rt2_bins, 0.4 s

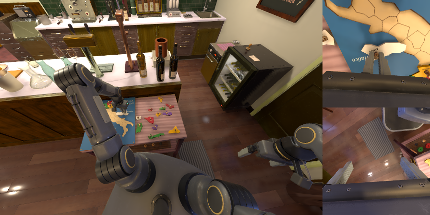R 236 -330 287, 0 0 -100, 0 100 0, 110. L 428 449 40, 1 0 -100, -11 99 0, 10. Base. Camera 42 21 766, 56 16 -81, 28 -96 0

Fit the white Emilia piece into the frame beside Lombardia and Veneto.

0 128 128 128 128 128 128 0 128 129 137 128 128 128 240 128 128 128
